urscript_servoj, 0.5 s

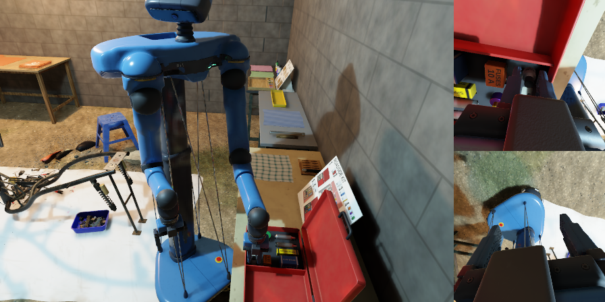R joints 18 -20 127 0 -106 2, 299 -285 95, 0 0 -100, -34 -94 0, 94. L joints -31 30 57 0 -87 -15, 538 -58 41, 0 1 -100, -73 -69 0, 27. Torso joints 801. Base. Camera 1003 -642 980, -64 58 -51, 66 75 2
servoj([0.3137, -0.3563, 2.2215, 0.0017, -1.8572, 0.0349]) # right
rq_move(0) # right
servoj([-0.5454, 0.5263, 0.9938, -0.0059, -1.5204, -0.2664]) # left
rq_move(181) # left
set_torso([0.801])
set_base([0.000, 0.000, 0.0000])

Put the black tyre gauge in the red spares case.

servoj([0.3126, -0.3562, 2.2215, 0.0015, -1.8571, 0.0360]) # right
servoj([-0.4490, 0.3581, 1.4051, -0.0069, -1.7682, -0.2245]) # left
rq_move(102) # left
set_base([0.000, 0.000, 0.0002])
